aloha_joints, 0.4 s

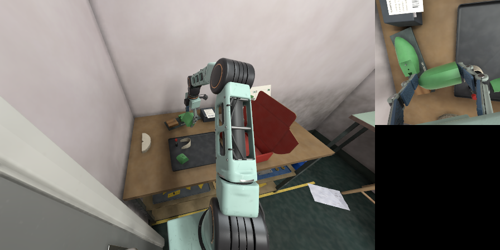R joints 17 46 18 76 -14 50 -100, 674 -57 963, 18 2 -98, -96 -22 -18, 99. Torso joints 384. Base. Head -13 43. Camera 1 117 1525, 71 -16 -68, -22 -98 0
[0.292, 0.806, 0.311, 1.325, -0.250, 0.867, -1.745, 0.71, 0.384, 0.000, 0.000, 0.000, -0.220, 0.750]

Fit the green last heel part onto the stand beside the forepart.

[0.343, 0.858, 0.461, 1.271, -0.329, 0.801, -2.162, 0.63, 0.384, 0.000, 0.000, 0.000, -0.220, 0.750]
